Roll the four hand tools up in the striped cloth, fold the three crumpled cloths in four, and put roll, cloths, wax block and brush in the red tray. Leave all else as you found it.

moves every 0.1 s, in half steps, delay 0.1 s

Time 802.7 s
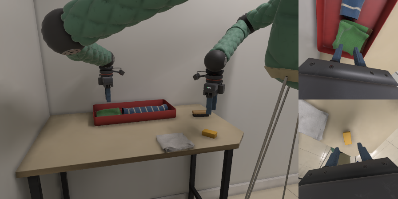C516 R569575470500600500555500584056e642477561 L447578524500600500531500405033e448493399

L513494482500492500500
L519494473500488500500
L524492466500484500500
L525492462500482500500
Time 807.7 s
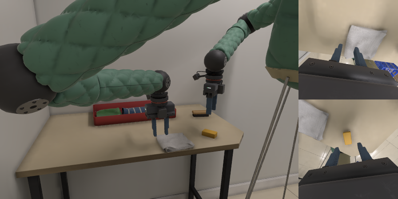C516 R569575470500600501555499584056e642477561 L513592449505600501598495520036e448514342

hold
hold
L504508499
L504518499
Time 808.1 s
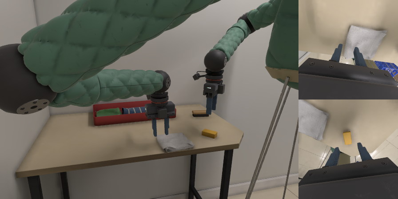C516 R569575470500600501555499584056e642477561 L513593449505600501598495520036e449515342

L504522499
L504524499
L502524498
L502520500
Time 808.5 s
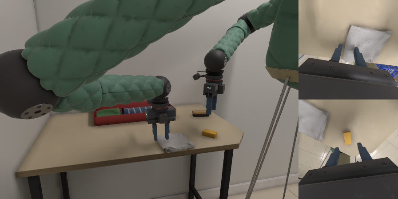C516 R569575470500600501555499584056e642477561 L514599449505600501598495520036e450517342

L504514501
L504508499
L502506498
L502504498500500500497
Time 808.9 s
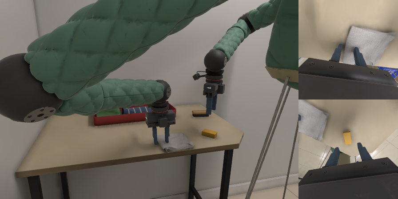C516 R569575470500600501555499584056e642477561 L514602449505600501598495520036e451518342

L506502501
L508500501500500498492
L508498501
L508498499500498498495
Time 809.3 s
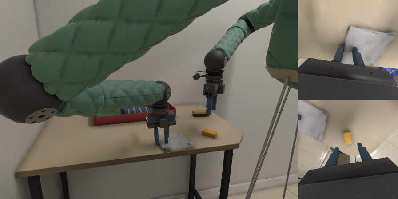C516 R569575470500600501555499584056e642477561 L515602450506600501598494520028e451519342

L508498499e498498510
L506498501500500498495
L508498501501502496500
L508498499501500496495
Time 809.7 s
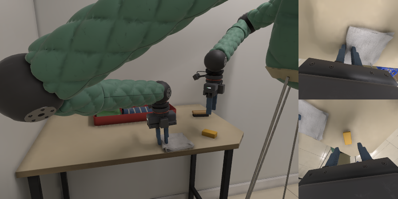C516 R569575470500600501555499584056e642477561 L516602450508600502598491520018e451518343

L508498499501500496500
L510498502501500494493
L510498502501500496493
L508498501
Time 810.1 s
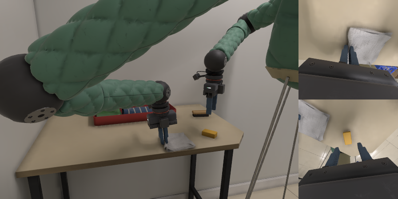C516 R569575469500600501555499584056e642477561 L517602450512599502597488521005e451518342

L506496501500500500495
hold
L502496498
hold
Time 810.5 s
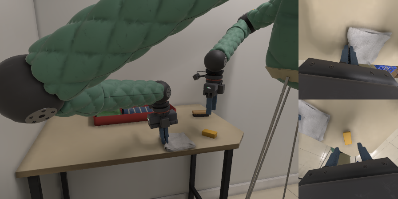C516 R569575470500600500555499584056e642477561 L518602450512599502597488521003e451518342

L500492500
L496490499
L492488499
L492484499500500498500
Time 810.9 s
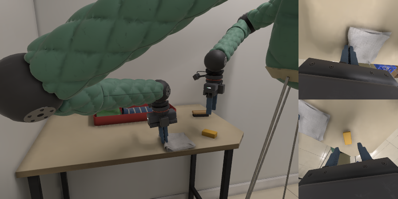C516 R569575470500600501555499584056e642477561 L517600450512599502597488521003e450517342

L490482498
L490482498
L490484498500500498500
L490484498
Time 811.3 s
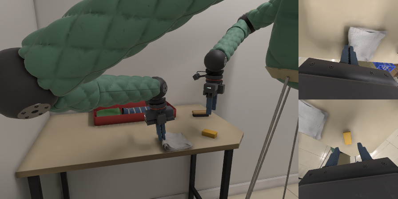C516 R569575470500600501555499584056e642477561 L514597450514599502597486520003e449515340

L490482498
L492482499500500498500
L494486499
L496490499
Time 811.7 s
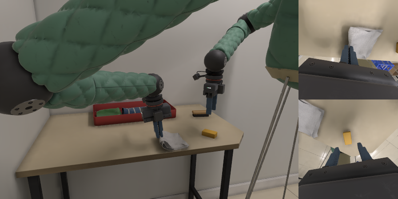C516 R569575470500600501555499584056e642477561 L512594449515599503597485520003e448513338

hold
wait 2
L500496498
L494494497
L486492498502502500500
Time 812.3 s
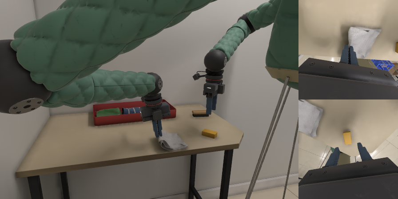C516 R569575470500600501555499584056e642477561 L511594449515599503597485520003e448512337

L478490498
L470486497500504500500
L466484496
L466484496500502500500
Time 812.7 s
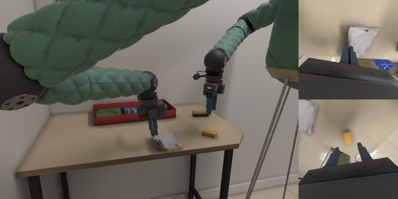C516 R569575469500600501555499584056e642477561 L505592449515599503597485518003e447508334

L466486496500504500500
L466486498500504502500
L465486500500506502500
L465486502500508500500
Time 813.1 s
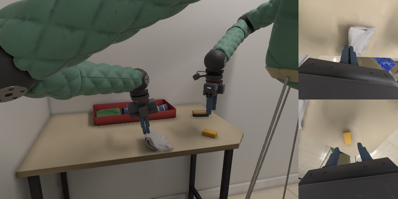C516 R569575469500600501555499584056e642477561 L497589448515599503598485516003e445505332

L467490504500512500500e492484509
L464490506500514500500
L462490507500514500500
L464492506500514500500
